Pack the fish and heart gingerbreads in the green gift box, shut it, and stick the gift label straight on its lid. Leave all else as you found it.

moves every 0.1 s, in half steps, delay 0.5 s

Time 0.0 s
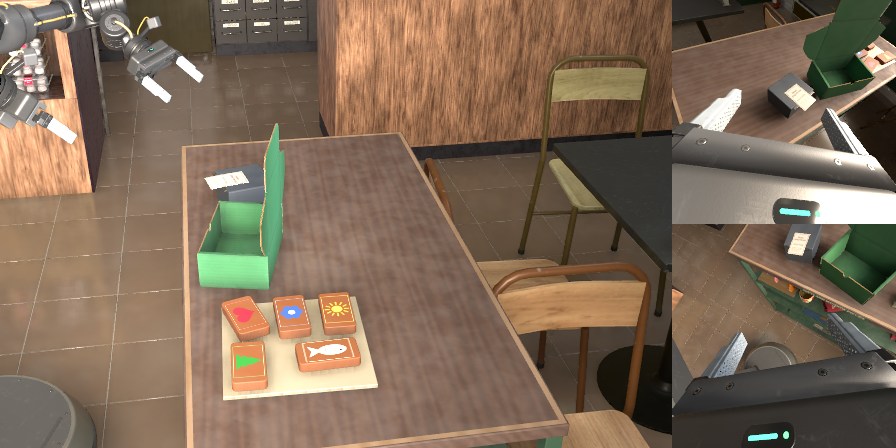C530 R368669621538574555579504439110e316572546 L415684715577551461450509414110e341660798

hold
B505500503
B517500511
B532501521
L510506501 B545501530
B552502533
B553502534
B550501532
B540501525
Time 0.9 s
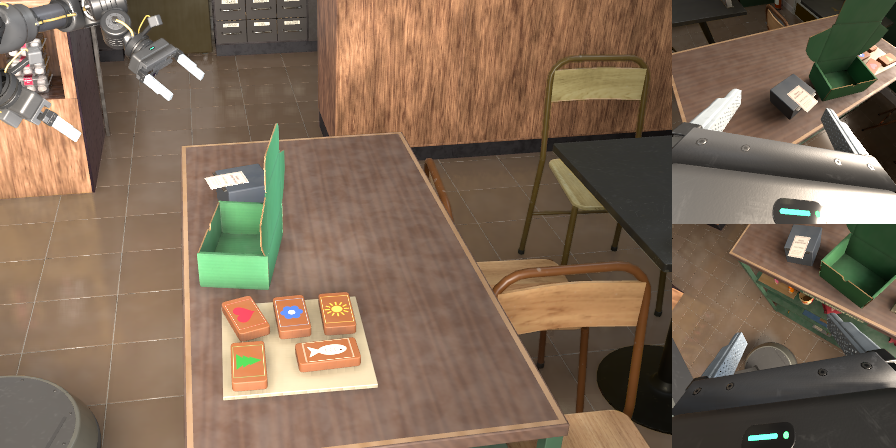C530 R374668623537574557581504442110e326572546 L418683718578551464453509412110e343660800

B526501518
L495496499 B511500508
hold
hold
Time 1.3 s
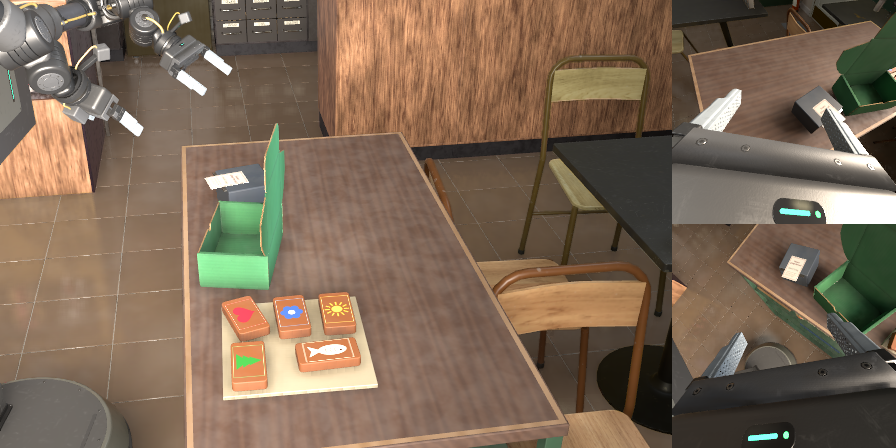C530 R402669632530574560587505450110e359572550 L436684731581551472462509408110e351660804

hold
hold
hold
hold
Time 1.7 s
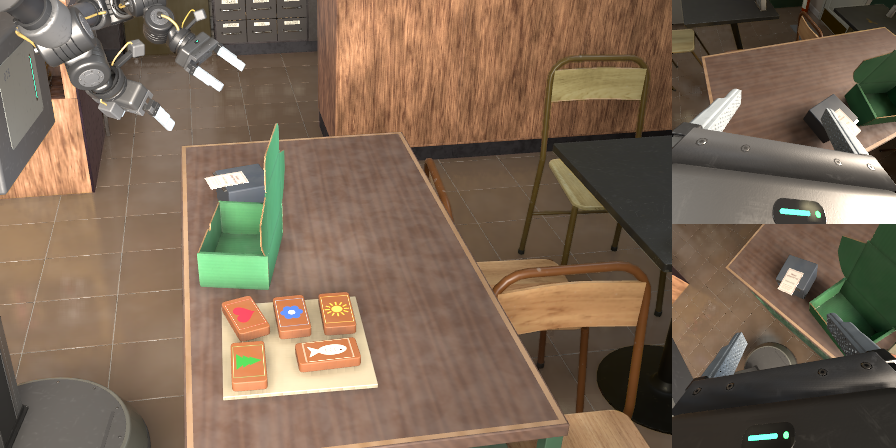C530 R409669635528574561588505453110e370572552 L440684735582551474465509407110e353660805

hold
hold
R517494497501502497467e506510487
R539490496500504496500e516520472
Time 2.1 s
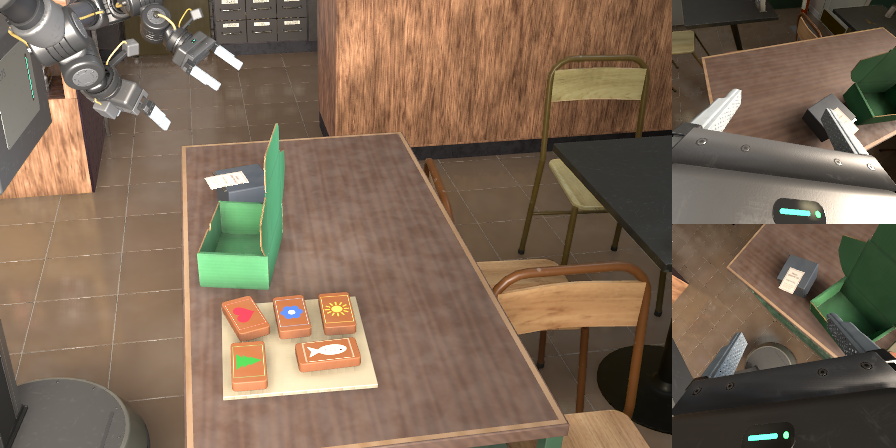C530 R408669635529574561588505453110e369572552 L440684735582551474465509407110e352660805

R568484490501508495500e528534461
R591476486502512492500e535546454
R602472480503516489500e538552454
R603474474501516490500e538554457
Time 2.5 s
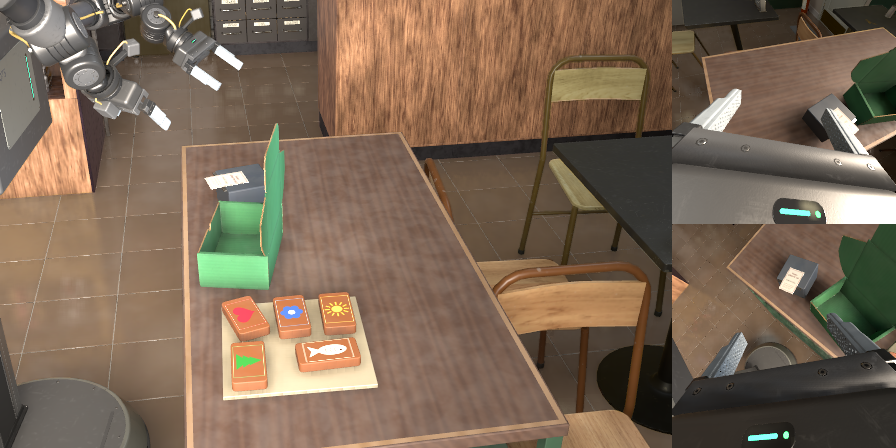C530 R408668635529574561588504453110e369572552 L439684735582551474465509407110e352660805

R605476469501516490500e540558461
R604478464500518493500e538558466
R600482458500518493500e535554473
R599488451500520496500e528540484
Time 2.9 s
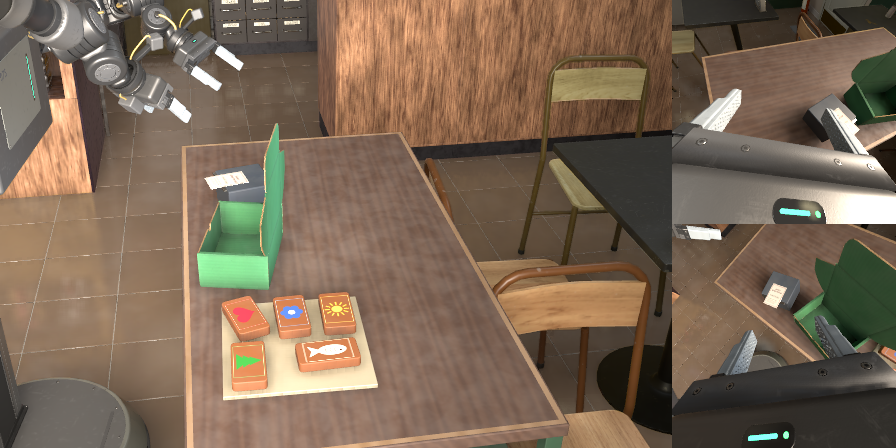C530 R427663632538571559584500446077e377582542 L440684735582551474465509407110e352660805

R595494444500520496500e519524496
R590500440499520498500e514516501
R587506435497520499500
R582514431498520501500e522532494
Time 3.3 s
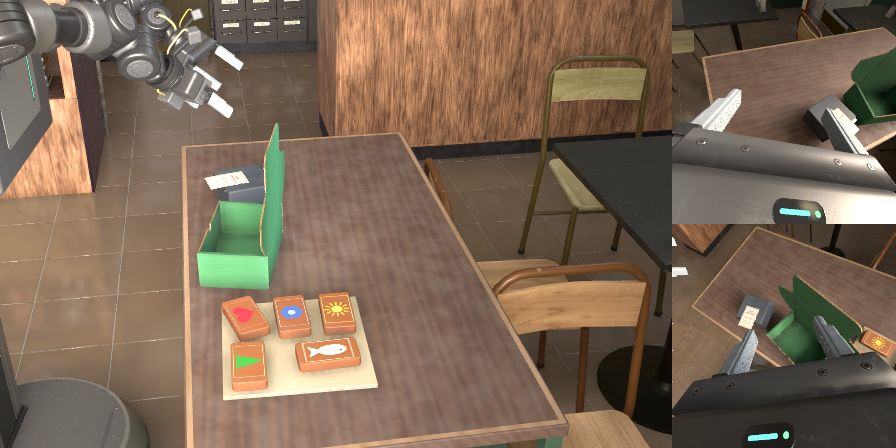C530 R450659624549568554576495436077e385595534 L440684735582551474465509407110e352660805

R577522425498520504500e524536493
R571532419497520506500e521530500
R564538419497520506500e518524503
R557546420497520506500e522534499
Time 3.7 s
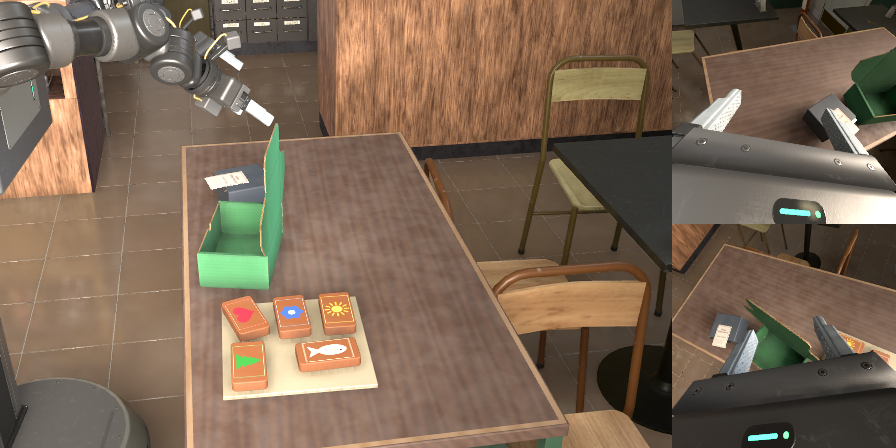C530 R470659611557568545566494425077e389599534 L439684735582551474465509407110e352660805

R549552421496520509500e525544495
R540562418495520512500e522540499
R531568419496518514500e517532502
R522572420496518514500e517532502
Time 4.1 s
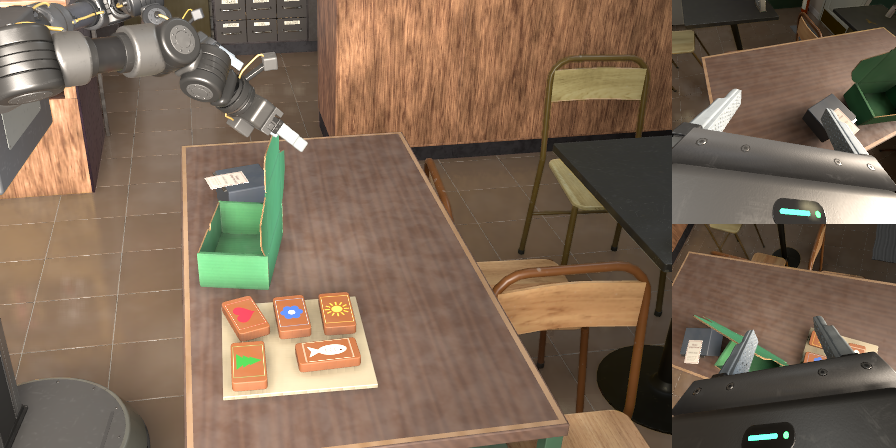C530 R486665593560572535554495416077e394606533 L440684735582551474465509407110e352660805

R516574424496518514500e519546496
R509578425495516515500e520550498
R501584427496516516500e515546498
R494586430496516516500e518550499
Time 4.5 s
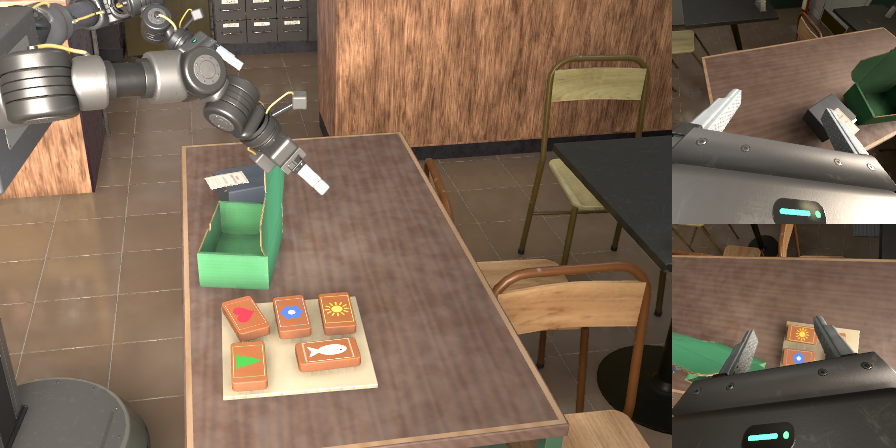C530 R495679576558578525542498409077e399615533 L440684735582551474465509407110e352660805

R487586434497514518500e515552498
R481586439497512518500e513544502
R482588446496512516500
R487586454496510514500
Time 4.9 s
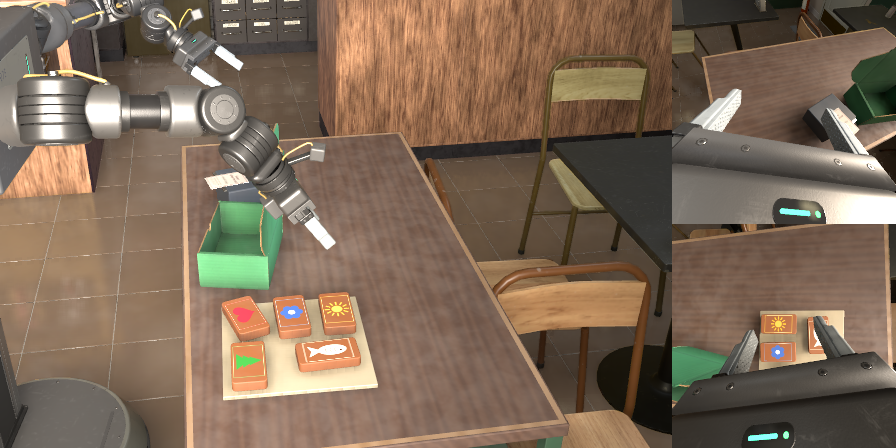C530 R497696559551585516531499405077e403625532 L440684735582551474465509407110e352660805

R497568474496506509500
R505544493
R504520500
hold
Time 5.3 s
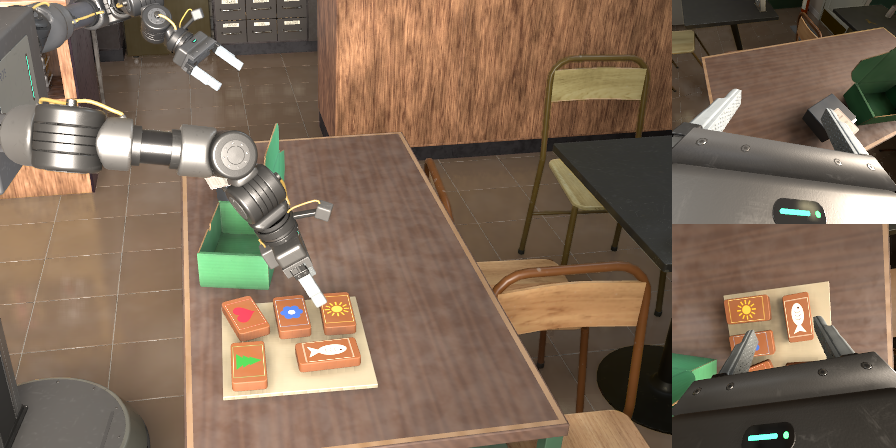C530 R494713547541591510522500403077e405633532 L440684735582551474465509407110e352660805

hold
hold
R504510500500502500497
R510524501500502500497
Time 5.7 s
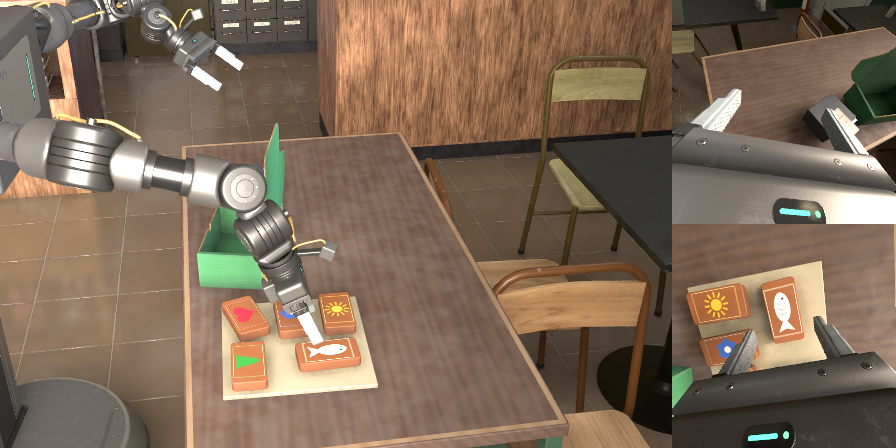C530 R494726542536593506519500402077e409642535 L440684735582551474465509407110e352660805

R516542504500500500496
R521552504
R519552505
R515542503
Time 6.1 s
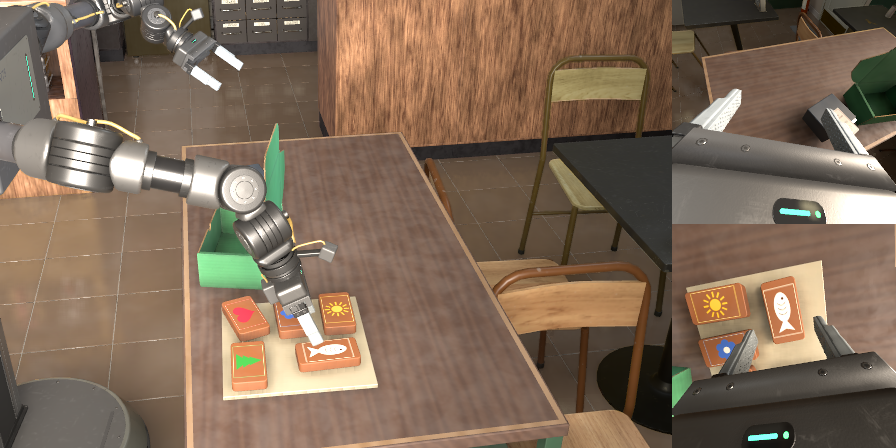C530 R494726542536593506518500402077e409642536 L439684735582551474465509407110e352660805

R511530503
R508522502
R504512500
hold
